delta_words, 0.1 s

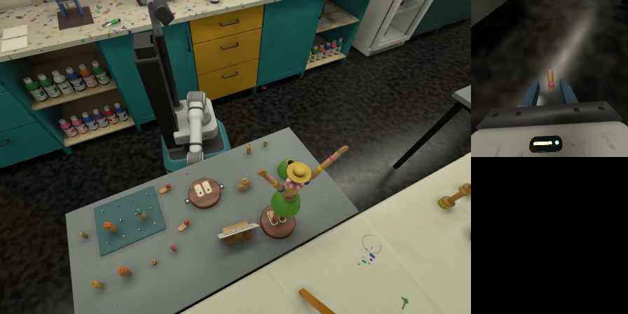R -137 1593 665, 31 77 56, 87 1 -49, 41. Base. Camera 1662, 1 82 57, 100 -1 0

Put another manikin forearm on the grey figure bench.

R right 1 down 5 near 7 tipnear 1 tipleft 1 B500500500
